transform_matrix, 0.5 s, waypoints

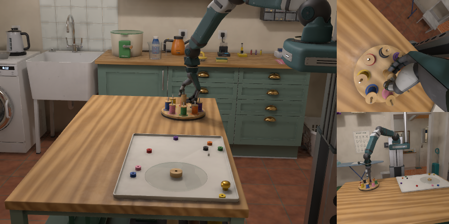R 554 -345 951, 59 5 -80, -80 -6 -60, 32, tips 15 25 123, 25 69 125, 7 73 125. Base. Camera 399 1516 1469, 12 -94 -31, -99 -13 2
matrix: 0.075 -0.801 0.595 0.554 -0.997 -0.057 0.049 -0.345 -0.006 -0.597 -0.803 0.951; gripper: 0.032; thumb: 0.015 0.025 0.123; index: 0.025 0.069 0.125; middle: 0.007 0.073 0.125
base: 0.000 0.000 0.000

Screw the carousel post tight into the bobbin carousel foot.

matrix: -0.373 -0.740 0.560 0.554 -0.928 0.296 -0.227 -0.343 0.002 -0.604 -0.797 0.950; gripper: 0.016; thumb: 0.016 0.045 0.118; index: 0.022 0.057 0.122; middle: 0.006 0.056 0.120
base: 0.000 0.000 0.001
